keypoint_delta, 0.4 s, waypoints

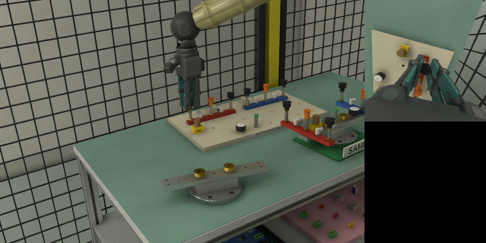R -9 481 1226, 0 100 0, -41 0 91, 21. Base. Camera 570, -3 41 91, 100 7 0

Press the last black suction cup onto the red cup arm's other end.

R500512500492500519508500482 B500500500
